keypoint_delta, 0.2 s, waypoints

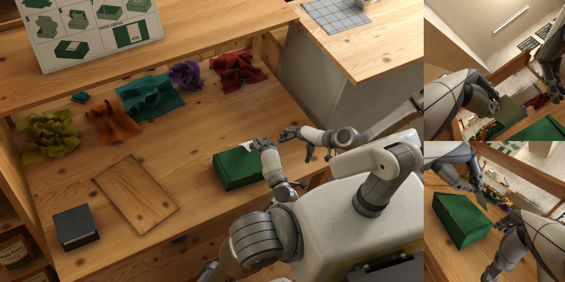R 369 1337 944, -26 96 7, -73 -24 64, 104, tips 9 -10 133, 25 110 136, 7 112 136, -12 113 131. L 225 1264 907, -36 50 79, 19 87 -46, 0, tips 18 -44 134, 25 -56 135, 6 -57 135, -11 -53 130. Base. Camera 1433, 4 81 59, 100 -5 0

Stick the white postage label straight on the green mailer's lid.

R500500500500500500500500500t500500500i500502500m500500500r500500500 L504506503497504496494496500t495489496i499506498m500505498 B500500500
